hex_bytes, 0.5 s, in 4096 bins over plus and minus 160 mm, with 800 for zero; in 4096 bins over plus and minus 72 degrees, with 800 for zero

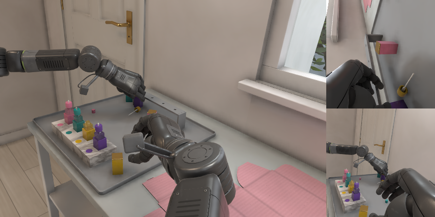R -40 314 460, -54 70 47, 10 -50 86, 36, tips 15 21 124, 21 72 125, 4 72 125, -12 73 122, -28 75 109. L -75 410 910, 33 74 58, -87 0 50, 16, tips 15 -25 124, 15 -68 125, 6 -43 74, -10 -40 66, -22 -39 60. Base. Camera 472, 2 44 90, 100 -5 0

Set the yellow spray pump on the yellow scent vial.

8008008008008008009E580080080080080080080080080080080080080080080092A7F694280A7FF80BD4B800800800800800800800800800800800800800800800800800800
